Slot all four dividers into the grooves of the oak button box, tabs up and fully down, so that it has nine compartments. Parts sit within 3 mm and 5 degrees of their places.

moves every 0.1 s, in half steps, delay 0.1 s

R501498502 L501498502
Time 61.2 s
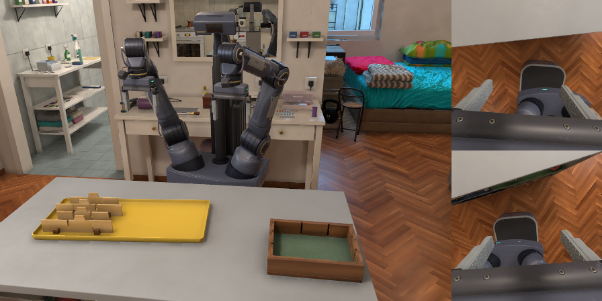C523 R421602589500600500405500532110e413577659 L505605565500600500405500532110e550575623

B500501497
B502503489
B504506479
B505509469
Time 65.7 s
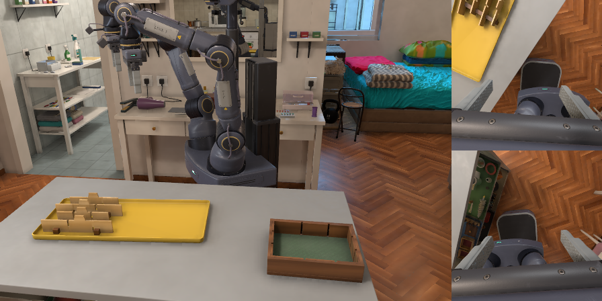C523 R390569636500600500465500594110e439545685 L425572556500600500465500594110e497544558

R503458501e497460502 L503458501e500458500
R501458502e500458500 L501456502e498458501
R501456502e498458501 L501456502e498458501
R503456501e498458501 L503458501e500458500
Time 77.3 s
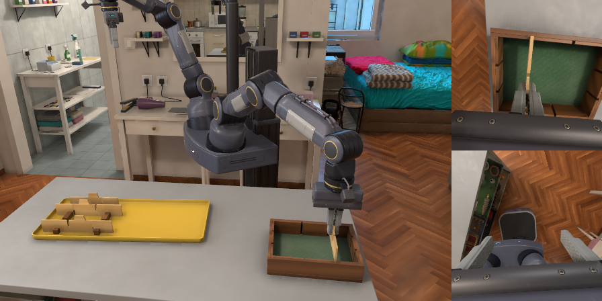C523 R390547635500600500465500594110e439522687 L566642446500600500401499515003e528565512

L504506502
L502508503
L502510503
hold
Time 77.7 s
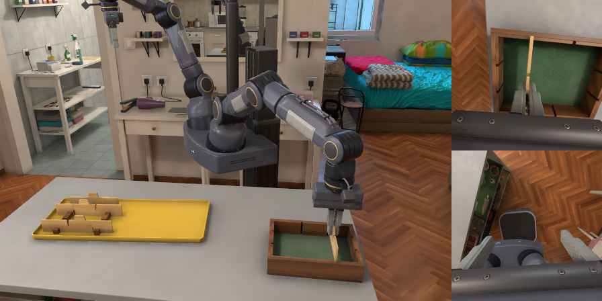C523 R390547635500600500465500594110e439522686 L566642446500600501401500515003e529565512

hold
L502504503
L502502503
L502494503
L502484503
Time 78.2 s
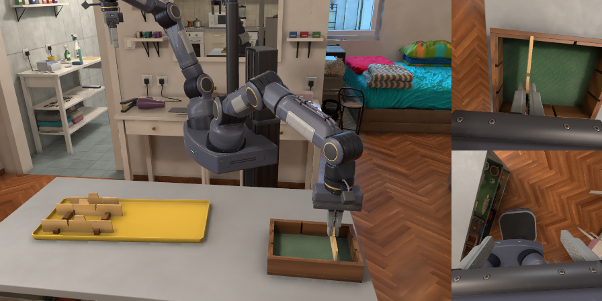C523 R390547635500600500465500594110e439522686 L566642446500600501401500515003e528565512

hold
hold
hold
L501496502
hold
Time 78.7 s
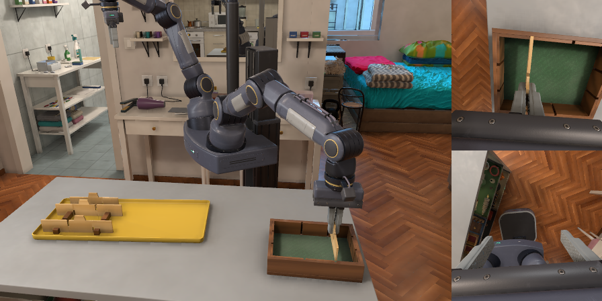C523 R390547635500600500465500594110e439522687 L566641446500600500401500515003e528564513

L502500503497500499500
L502504503493502500500
L501504502491502501500
L501502502
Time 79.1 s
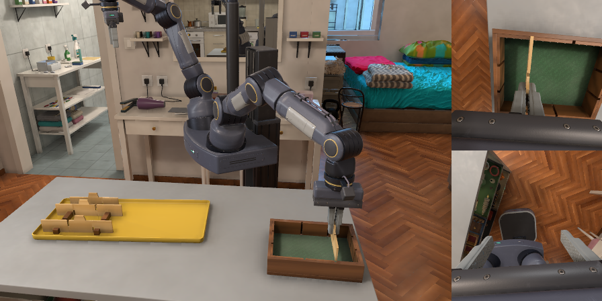C523 R390547635500600500465500594110e439522687 L566641447500600497401500516003e528563513

L500502500
hold
L498500501
L498498504
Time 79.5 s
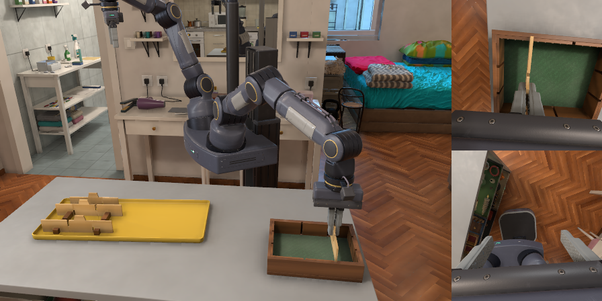C523 R390547635500600500465500594110e439522687 L566642446500600496401500515003e528562514

L498500504
L501504502
L501506502
hold
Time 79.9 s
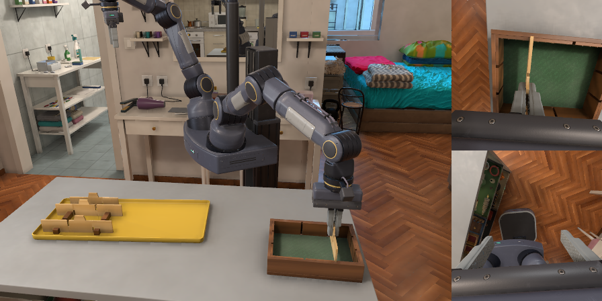C523 R390547635500600500465500594110e439522687 L566642446500600496401500515003e528562514

hold
hold
L501512502
L501526502
L501534502
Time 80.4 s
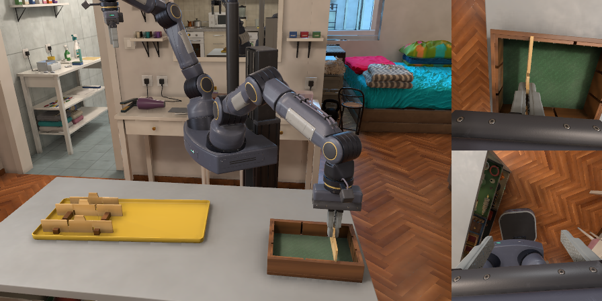C523 R390547635500600500465500594110e439522687 L566644446500600496401500516003e528563513

L499532503
L499522503
L501514502
hold
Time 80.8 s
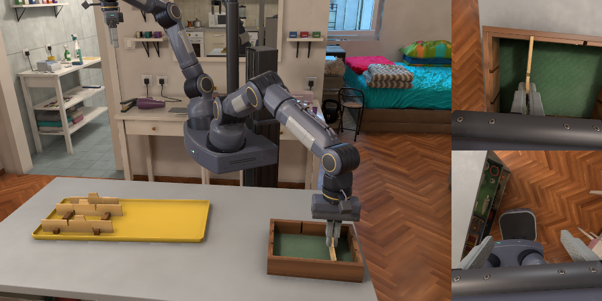C523 R390547635500600500465500594110e439522687 L566651446500600496401500516003e529565512

hold
hold
L500500504500500500521
hold
hold
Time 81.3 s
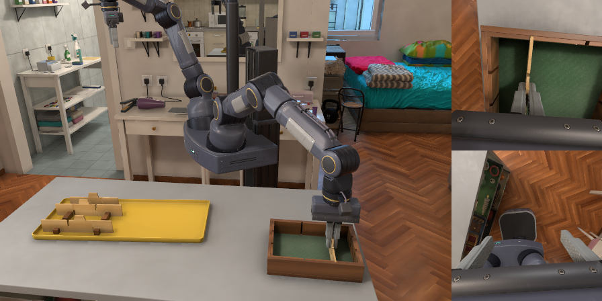C523 R390547635500600500465500594110e439522687 L566652446500600496401500516003e529566512

L501500502
hold
hold
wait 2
L501478502
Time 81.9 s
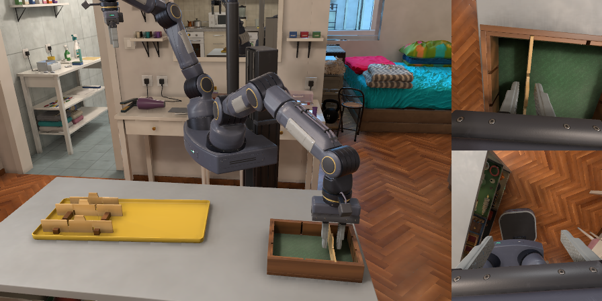C523 R390547635500600500465500594110e439522687 L566652446500600496401500516024e529566512

L497456502
L478440509498496501500
L451434516500492500500
L426446525500486500500
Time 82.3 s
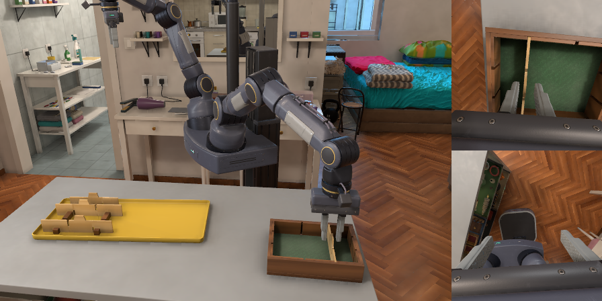C523 R390547635500600500465500594110e439522687 L564645447499600496401500514024e527561514

L408466530501478502500
L400484532501474502500
L395492533501472502500
L396496534501472502500
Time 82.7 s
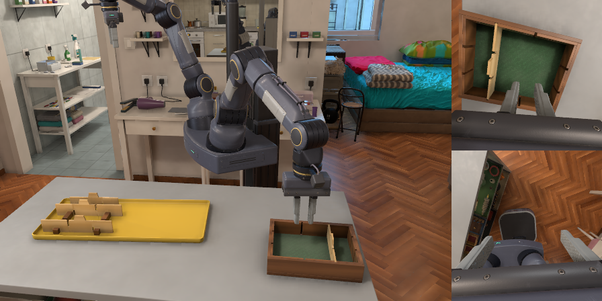C523 R390547635500600500465500594110e439522687 L548637452499600496400500502024e516547521

L396496534503472501500
L398496533503472501500
L400498532501474502500
L397498531501474502500
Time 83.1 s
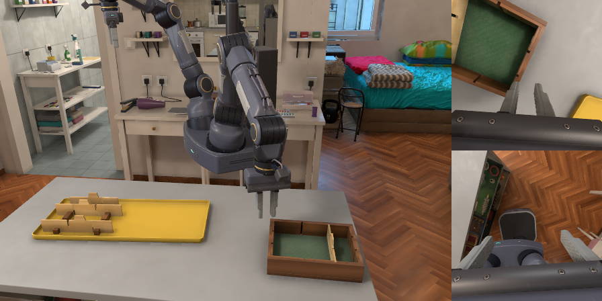C523 R390547635500600500465500594110e439522686 L523636460500600497402499478024e506538528

L396498534501472502500
L398498533501472502500
L400498532501472502500
L397498531501472502500
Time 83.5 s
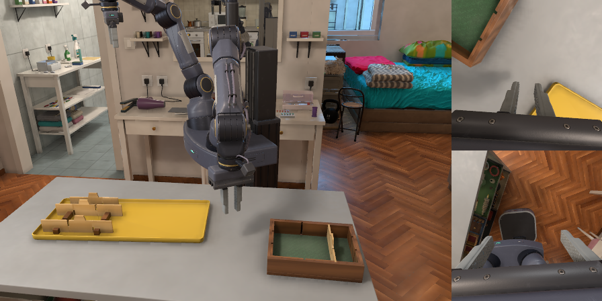C523 R390547635500600500465500594110e439522686 L500636467500600497409499459024e500534533

L396498534501472502500
L396498534501472502500
L395498533501472502500
L397498531501472502500
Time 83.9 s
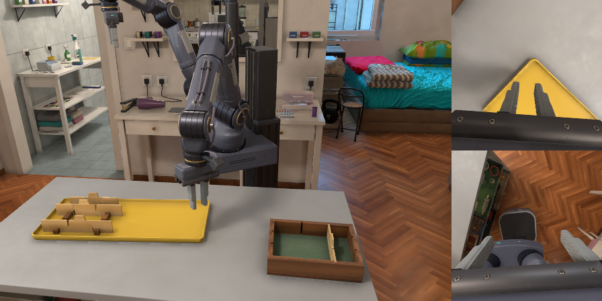C523 R390547635500600500465500594110e439522687 L477636473500600498419499441024e493532537

L397498531501472502500
L398498533500472500500
L396498534500472500500e455510507
L395498533501474502500e452514506
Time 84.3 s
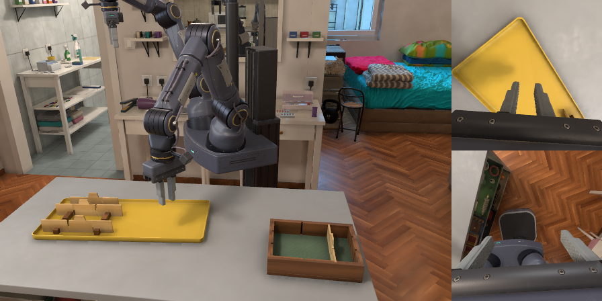C523 R390547635500600500465500594110e439522687 L455636480500600498434499425024e483533539

L397498531501474502500
L398498533501472502500
L395498533501472502500
L395498533500472500500
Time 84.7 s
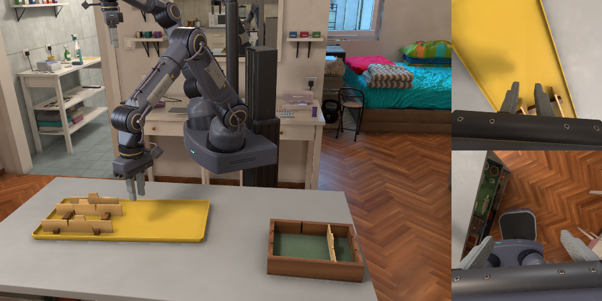C523 R390547635500600500465500594110e439522687 L432636487500600499450499413024e471536542

L395498533500472500500
L397498531501472502500
L401500531501472502500
L408504530500472500500
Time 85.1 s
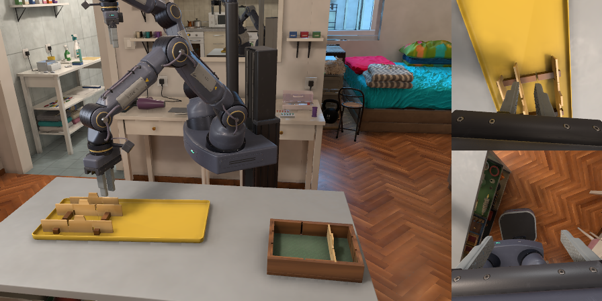C523 R390547635500600500465500594110e439522687 L409636494500600500470500405024e458543545

L417508526500474500500
L441516518499478503500
L467520511499482503500
L487512506
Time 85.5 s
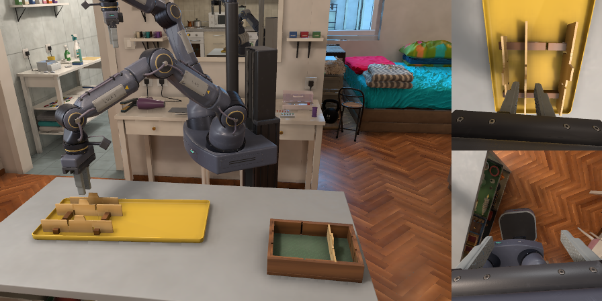C523 R390547635500600500465500594110e439522687 L391639499500600500489500401024e446552548

L498504504500496500500
hold
hold
L502512499
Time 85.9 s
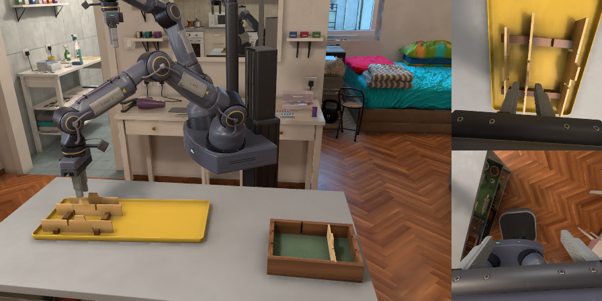C523 R390547635500600500465500594110e439522687 L390640500500600500494500400024e445553549

L502526499
L503540501
L501546502
L503542501
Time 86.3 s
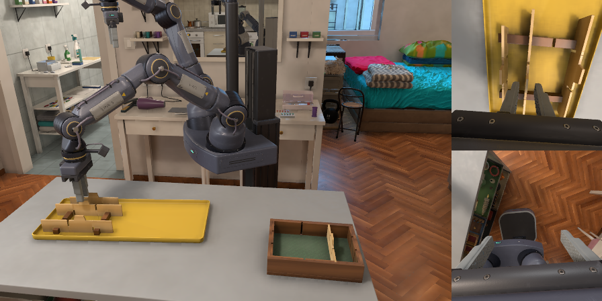C523 R390547635500600500465500594110e439522687 L390646500500600500493500400024e444556548

L503532501
L501514502
hold
L501498502
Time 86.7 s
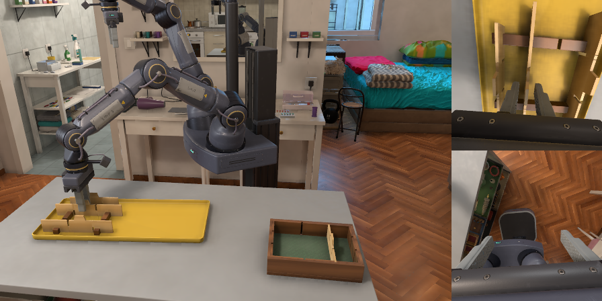C523 R390547635500600500465500594110e439522687 L390653500500600500494500400024e442559547

hold
L503498501500500500476
hold
hold
L501498502
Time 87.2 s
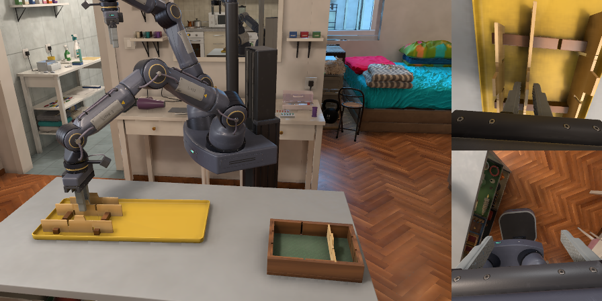C523 R390547635500600500465500594110e439522687 L390653500500600500494500400019e442559547

hold
hold
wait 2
L501478502
L503454501
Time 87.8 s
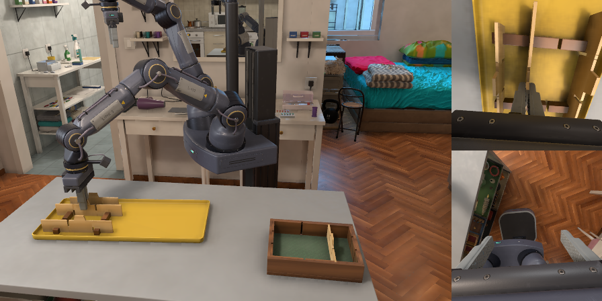C523 R390547635500600500465500594110e439522687 L390653500500600500494500400003e442559547

L507428500
L517414497500502500500
L545424486500514500500
L575440477500530500500
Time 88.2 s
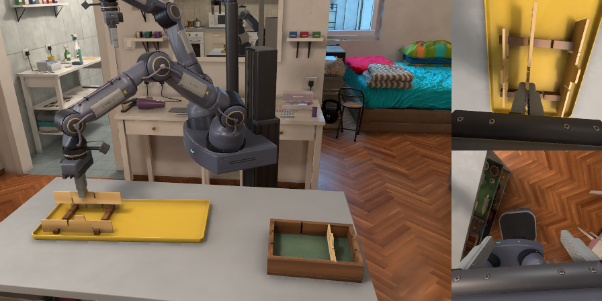C523 R390547635500600500465500594110e439522687 L391640499500600500493500400003e446552548

L594462469500544500500
L600478468500552500500
L602490467502554499500
L605496467502554499500
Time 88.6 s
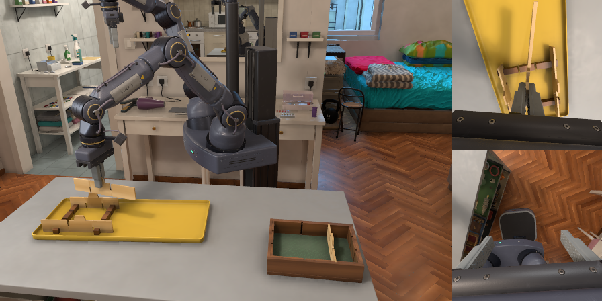C523 R390547635500600500465500594110e439522687 L407631494499600500468500405003e460541546

L605498467500556500500
L603498469500556500500
L605498465499556498500
L605498465499556498500
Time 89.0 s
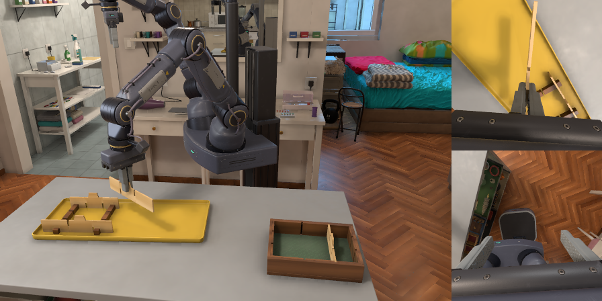C523 R390547635500600500465500594110e439522687 L431630485499600500429500430003e474535541

L605498467500556500500
L603498469500556500500
L603498469500556500500
L604498466500556500500
